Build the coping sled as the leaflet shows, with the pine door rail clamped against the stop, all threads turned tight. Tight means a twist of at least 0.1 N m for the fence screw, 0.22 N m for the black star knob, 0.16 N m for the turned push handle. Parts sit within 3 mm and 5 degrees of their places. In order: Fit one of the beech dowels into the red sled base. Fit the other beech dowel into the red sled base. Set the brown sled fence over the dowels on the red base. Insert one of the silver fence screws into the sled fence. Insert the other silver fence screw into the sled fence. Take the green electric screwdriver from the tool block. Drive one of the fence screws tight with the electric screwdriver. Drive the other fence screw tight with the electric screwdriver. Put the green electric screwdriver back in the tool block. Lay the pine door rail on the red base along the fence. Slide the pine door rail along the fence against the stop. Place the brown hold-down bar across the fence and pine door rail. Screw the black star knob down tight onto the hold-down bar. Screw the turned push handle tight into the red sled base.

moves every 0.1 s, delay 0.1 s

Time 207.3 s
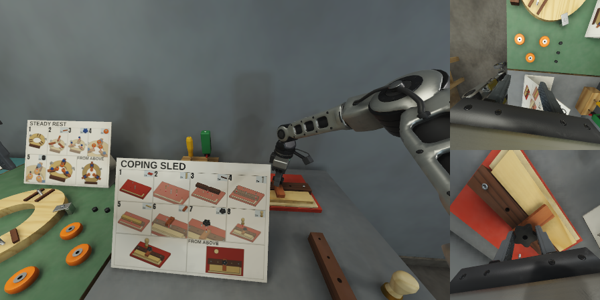C528 R554606371500600500447500415043e575516312 L391545302500600500522500597058e378509234 E483529

hold
R500498500
hold
hold
hold
R500498500500500500512
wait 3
R500501500500497500500
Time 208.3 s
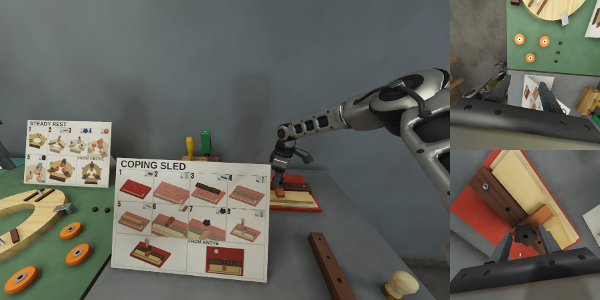C528 R554606371500600500447500415055e575515312 L391545302500600500522500597058e378509234 E483529

R500501500500483500500
R500500499500467500500
R501500499500459500500
R500500500500458500500
R500501500499458500500
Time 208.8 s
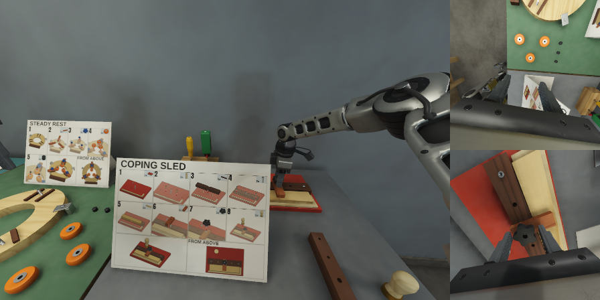C528 R554606371500600500485500401055e577517312 L391545302500600500522500597058e378509234 E483529

R500500500500458500500
R500500500500458500500
R500500500500461500500
R500500500500475500500
R500500500
